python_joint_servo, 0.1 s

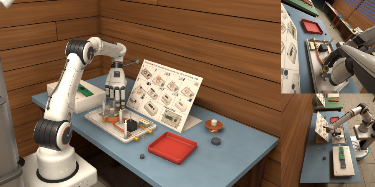R joints -27 36 74 -61 133 113, 557 176 79, 0 -1 -100, -70 -71 0, 32, tips 21 40 176, 34 93 178, 9 93 178, -14 57 94, -30 56 84. Torso joints 441. Base. Camera -384 -929 787, 64 65 -41, 72 -70 2
arm.servo_j([-0.463, 0.632, 1.284, -1.065, 2.323, 1.966])
arm.gripper.move(0.032)
arm.move_thumb(0.021, 0.040, 0.176)
arm.move_index(0.034, 0.093, 0.178)
arm.move_middle(0.009, 0.093, 0.178)
arm.move_ring(-0.014, 0.057, 0.094)
arm.move_little(-0.030, 0.056, 0.084)
torso.move(0.441)
base.move(0.000, 0.000, 0.000)

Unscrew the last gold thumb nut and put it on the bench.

arm.servo_j([-0.364, 0.695, 1.190, -0.910, 2.446, 2.247])
arm.move_middle(0.009, 0.092, 0.178)
arm.move_ring(-0.014, 0.058, 0.094)
arm.move_little(-0.030, 0.056, 0.085)
